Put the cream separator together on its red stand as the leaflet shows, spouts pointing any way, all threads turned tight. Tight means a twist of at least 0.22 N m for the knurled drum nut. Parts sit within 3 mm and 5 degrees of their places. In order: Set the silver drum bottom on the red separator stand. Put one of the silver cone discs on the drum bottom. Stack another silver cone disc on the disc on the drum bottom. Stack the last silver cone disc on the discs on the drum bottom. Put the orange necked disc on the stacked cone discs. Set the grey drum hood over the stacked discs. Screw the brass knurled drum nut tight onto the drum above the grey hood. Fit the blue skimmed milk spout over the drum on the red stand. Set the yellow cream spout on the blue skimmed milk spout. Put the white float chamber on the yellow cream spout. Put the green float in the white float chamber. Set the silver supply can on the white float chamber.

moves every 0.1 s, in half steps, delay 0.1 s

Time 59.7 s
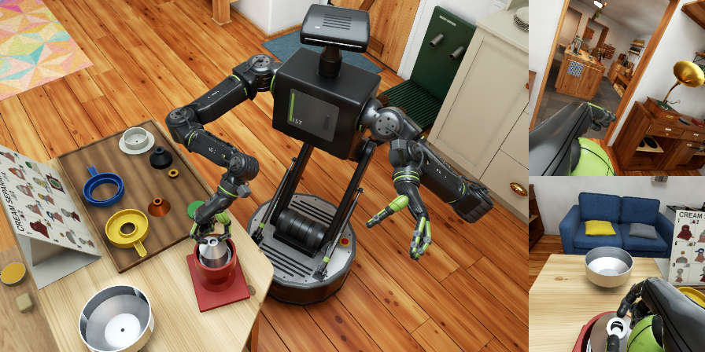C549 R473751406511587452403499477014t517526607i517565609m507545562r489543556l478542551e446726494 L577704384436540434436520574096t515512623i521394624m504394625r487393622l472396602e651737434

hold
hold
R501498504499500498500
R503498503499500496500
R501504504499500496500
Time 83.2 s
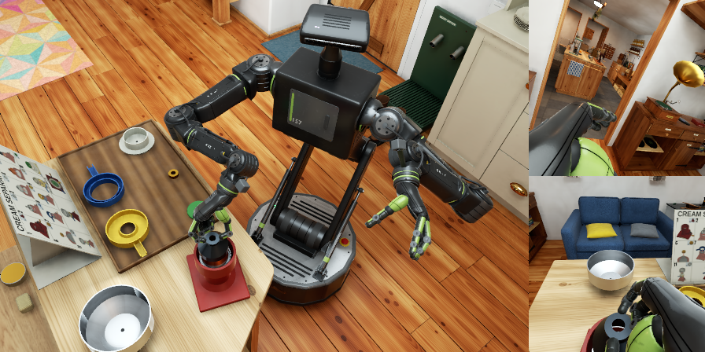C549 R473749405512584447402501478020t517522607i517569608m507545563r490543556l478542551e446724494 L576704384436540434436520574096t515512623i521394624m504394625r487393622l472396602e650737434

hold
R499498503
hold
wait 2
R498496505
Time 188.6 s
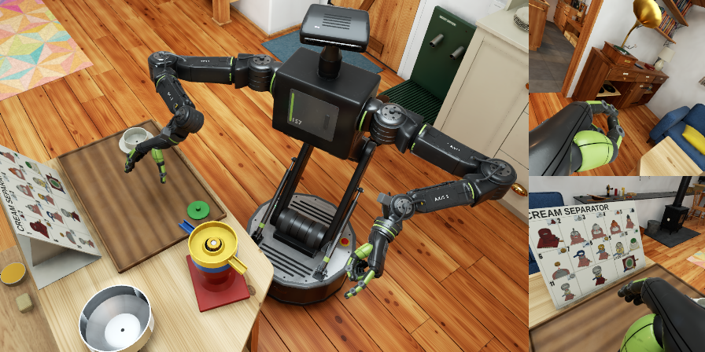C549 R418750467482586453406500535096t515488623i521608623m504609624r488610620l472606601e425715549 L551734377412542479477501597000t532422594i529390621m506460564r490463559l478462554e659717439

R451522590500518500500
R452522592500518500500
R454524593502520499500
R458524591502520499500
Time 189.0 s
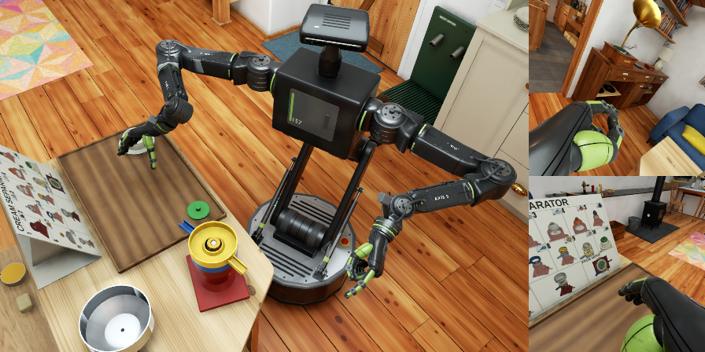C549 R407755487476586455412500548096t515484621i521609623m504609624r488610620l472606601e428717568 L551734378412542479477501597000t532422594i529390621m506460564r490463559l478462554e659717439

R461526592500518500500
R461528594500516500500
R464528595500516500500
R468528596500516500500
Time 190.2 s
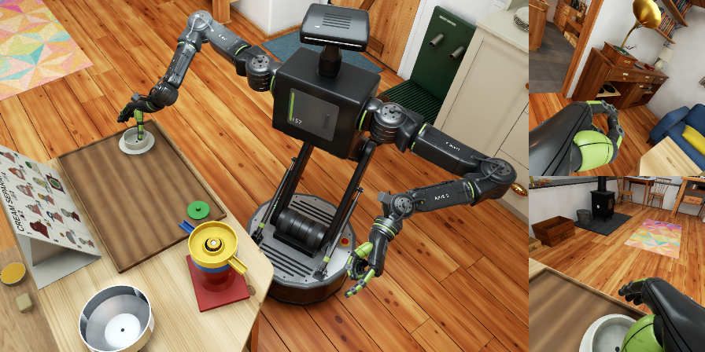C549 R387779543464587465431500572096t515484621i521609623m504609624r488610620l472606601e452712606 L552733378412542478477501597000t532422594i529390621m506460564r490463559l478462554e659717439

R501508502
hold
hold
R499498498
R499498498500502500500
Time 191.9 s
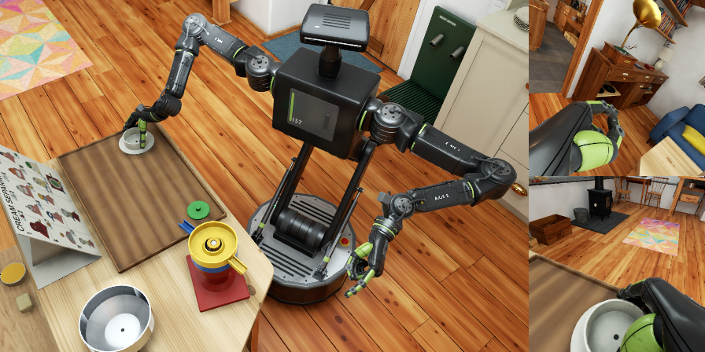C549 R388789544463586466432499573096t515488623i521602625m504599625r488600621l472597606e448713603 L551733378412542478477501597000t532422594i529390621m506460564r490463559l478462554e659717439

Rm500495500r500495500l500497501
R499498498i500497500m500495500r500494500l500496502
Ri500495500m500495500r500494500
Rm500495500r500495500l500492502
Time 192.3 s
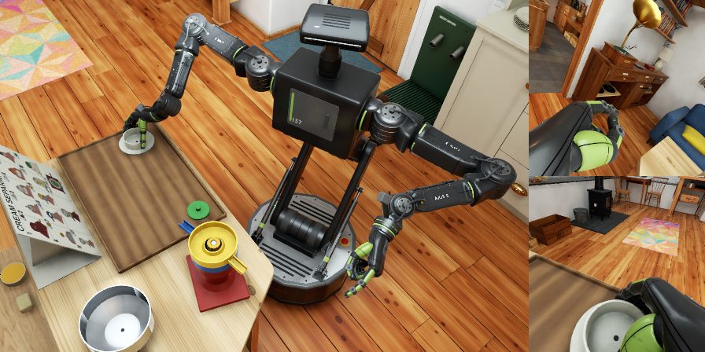C549 R388789544463586466432499574093t515486622i521596626m504594625r488593621l472594607e448713603 L551733378412542478477501597000t532422594i529390621m506460564r490463559l478462554e659717439

Ri500496500m500495500r500495500l500491502
Ri500496500m500501500r500495500l500493501
Ri500496500r500495500l500495500
R501498497i500496500r499500500l500496500
R502498495t500507502i500499500m500498500r500499500l500504500
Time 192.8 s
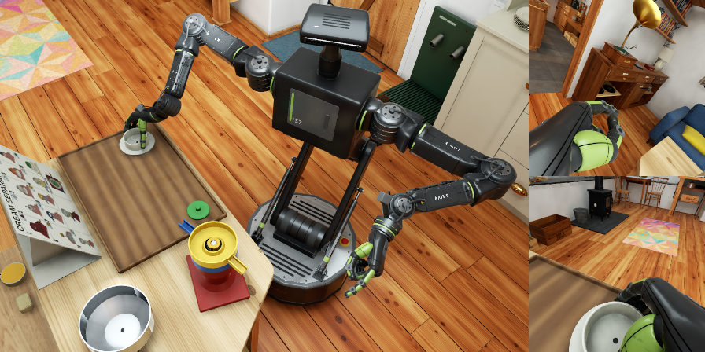C549 R388789544463586466432499574091t515485622i521589625m504592625r488587621l473584609e448713603 L551733378412542478477501597000t532422594i529390621m506460564r490463559l478462554e659717439

Rt500518505i500494501m500495500r500498500
Rt501529505i500488500m500492499r500496500
Rt500531504i500484499m500492499r500495500
Rt499529504i500483499m500491499
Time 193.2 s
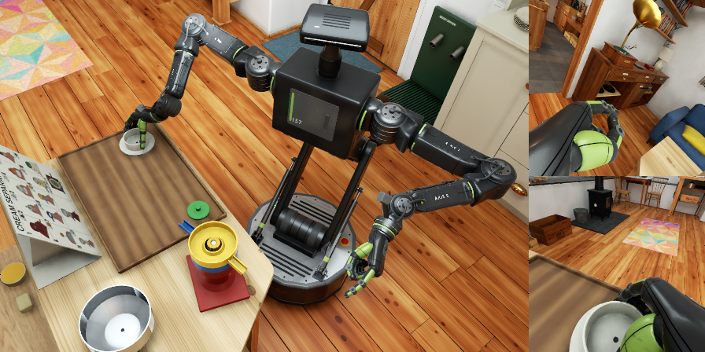C549 R388789543463586466432499573086t516489623i521590626m504592625r487588621l473588609e448713602 L551733378412542478477501597000t532422594i529390621m506460564r490463559l478462554e659717439

R500496500t498526503r501493500
R500490500m501490499
R500472500
R501452497
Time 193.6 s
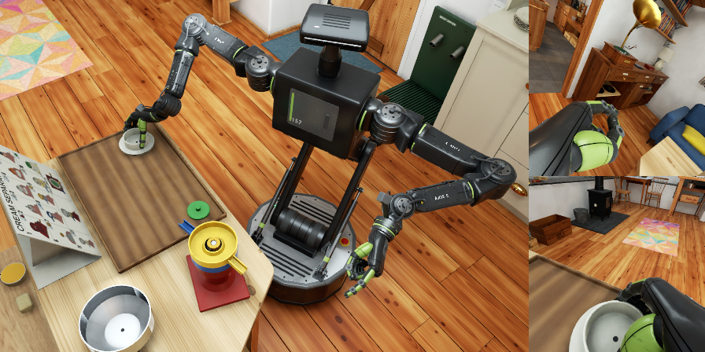C549 R388789543463587466432499573084t516491624i521589625m504592625r487588621l473588609e448713603 L551733378412542478477501597000t532422594i529390621m506460564r490463559l478462554e659717439

R506432483500498500500e513502512
R512422463500494500500e506506504
R519430437500488500500e489508487
R525444415502484499500
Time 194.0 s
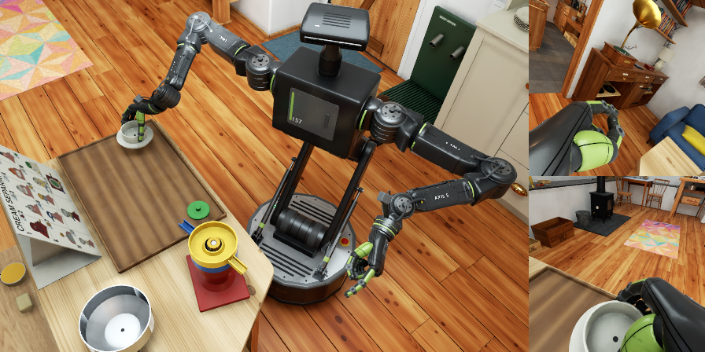C549 R389775539463586466431500572084t516491624i522589625m504591625r487588621l473588609e450712605 L551733378412542478477501597000t532422594i529390621m506460564r490463559l478462554e659716439

R526450406500482500500
R525452404500482500500
R530454405500482500500
R535454407500482500500
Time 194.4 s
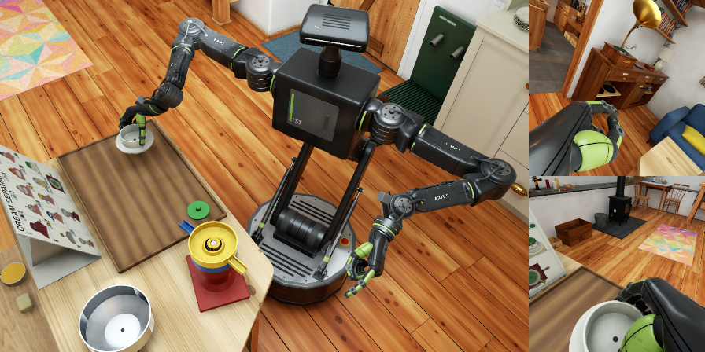C549 R395764520468587462422499563084t516491624i522589625m504591625r487588621l473588609e443715597 L551733378412542478477501597000t532422594i529390621m506460564r490463559l478462554e659717439

R539456408500482500500
R544458408500482500500t498525504i499484500
R547460411500482500500
R550462412500484500500e465496419
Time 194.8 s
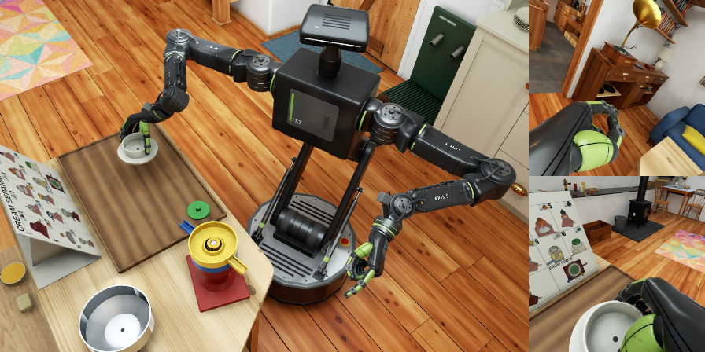C549 R404755499474587458415499552084t515491624i522589625m504591625r487588621l473588609e433716582 L551734378412542478477501597000t532422594i529390621m506460564r490463559l478462554e659717439

R554464413500484500500e471490413 Le500496500
R557464414498484501500e478488410
R557466416500484500500e481490411
R560468417499482498500e488490408
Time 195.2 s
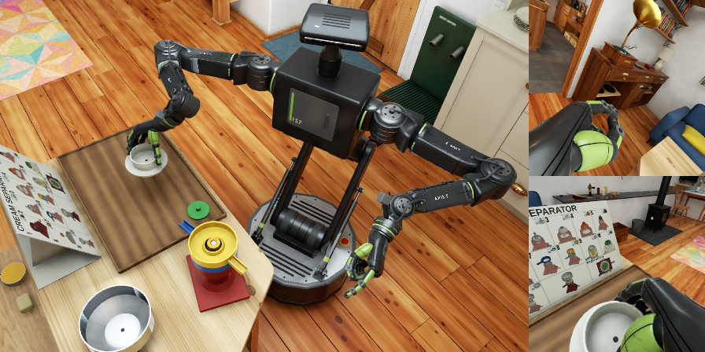C549 R415747480479587455409499541086t515489623i521589626m504591625r487588622l473588609e427715563 L551734377412542478477501597000t532422594i529390621m506460564r490463559l478462554e659717439

R565470419499482498500e494488408
R568474422500482500500e501484408
R572478425498482501500t498526504m500492500r502494500
R574480426498482501500
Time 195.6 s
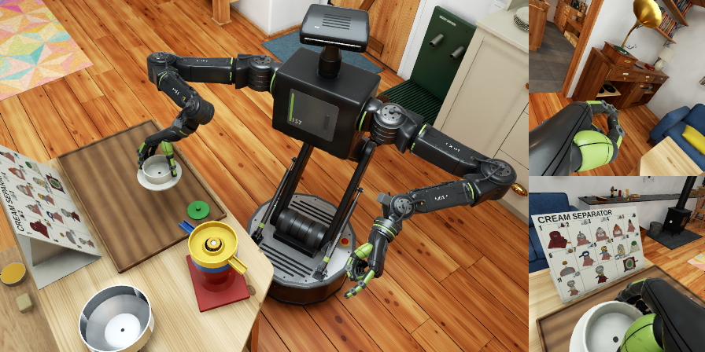C549 R430741462486587453404500529086t515489623i521589626m504591625r487588622l473588609e425712542 L551734377412542479477501597000t532422594i529390621m506460564r490463559l478462554e659717439

R577484427500484500500e519468411
R580486430500484500500e528444416
R584488433500486500500e533450419
R585492437499486498500e540456420
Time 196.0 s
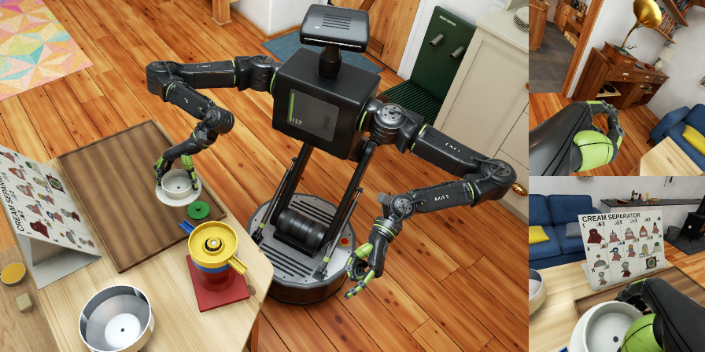C549 R447738445491587451401500517085t514490624i522589626m504591626r488588622l473588609e429705523 L551734377412542478477501597000t532422594i529390621m506460564r490463559l478462554e659717439

R584494440499486498500t500525503i498484499m500491499r501494500e545466423
R579494444498488501500e545480427
R566498455500490500500
R550498468499492498500
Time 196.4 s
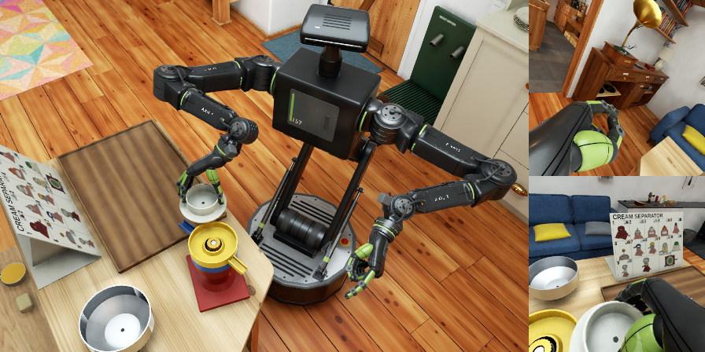C549 R465737431496587451400500507084t515491624i521589626m504591625r488588622l473588609e439698506 L552734377412542479477501597000t532422594i529390621m506460564r490463559l478462554e659717439

R525498486
R506496500
hold
hold
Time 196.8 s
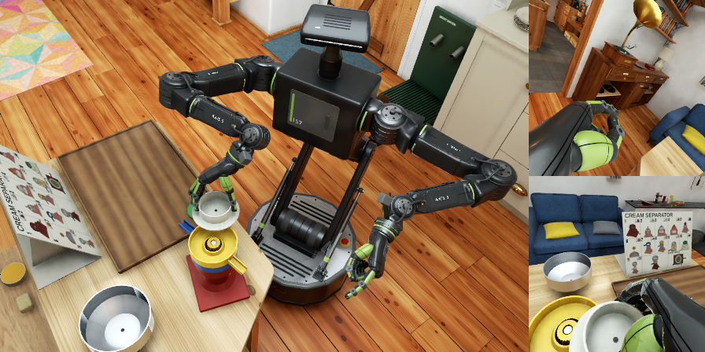C549 R472737427498587450400500504084t515491624i521588625m504591625r488588622l473588609e443698500 L552734377412542479477501597000t532422594i529390621m506460564r490463559l478462554e659717439

hold
hold
hold
R498498505
hold
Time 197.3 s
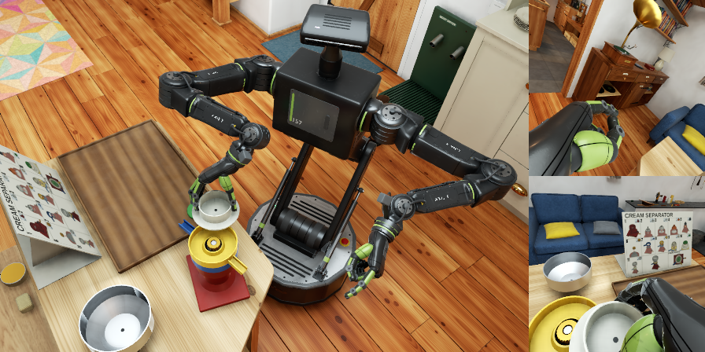C549 R472737427498587450400500504084t515491624i521588625m504591625r488588622l473588609e443698500 L552734377412542479477501597000t532422594i529390621m506460564r490463559l478462554e659717439

hold
Rt500523504r501494500
hold
R500496489
R500496466501500502500
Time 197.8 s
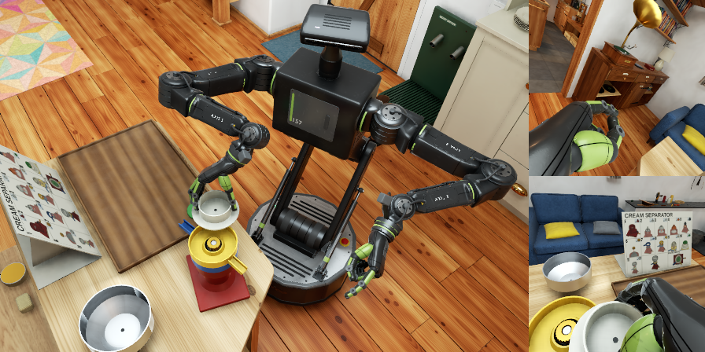C549 R472737427498587450400501504085t515489623i521588625m504591625r488587622l473588609e442698500 L552734377412542479477501597000t532422594i529390621m506460564r490463559l478462554e659717439

R499498447503500501500
R500498438503500501500
R499496436503500501500e537496462
R499496436e538494464
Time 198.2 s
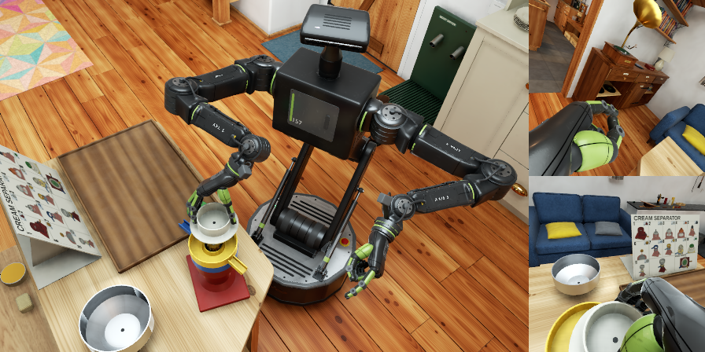C549 R472737414498588452400499504085t515489623i521588625m504591625r488587622l473588609e448698494 L552734377412542478477501597000t532422594i529390621m506460564r490463559l478462554e659717439

R498502451500500500500
R499512475
R498516494
R498514501
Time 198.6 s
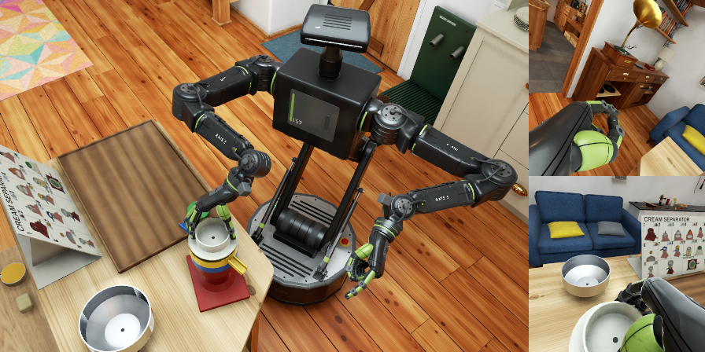C549 R472739405497588453400499504085t515489623i521588625m504591625r488587622l473588609e454699488 L552734377412542479477501597000t532422594i529390621m506460564r490463559l478462554e659717439

R499510503
R501510502
R500508504
hold
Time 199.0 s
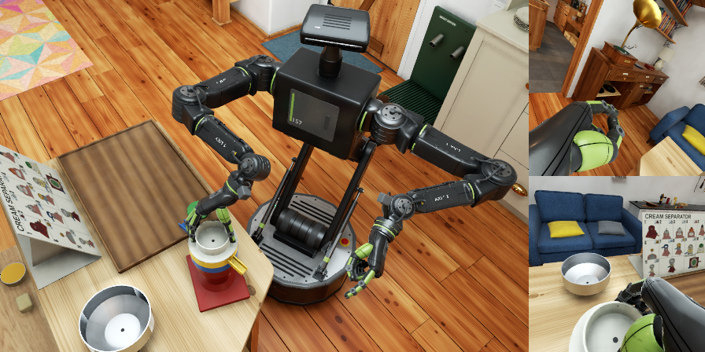C549 R472742405497588453400499504085t515489623i521588625m504591625r488587622l473588609e453701488 L552734377412542479477501597000t532422594i529390621m506460564r490463559l478462554e659717439

R499498503
hold
Rt499523504m501493500
Rt499512503i499492500m500496500r500497500
Rt500501500i500499500m499500500r500500501
Rt500498499i500502500m500502500r500502500l500502500
Rt500496498i500504500m500504500r500504500l500504499
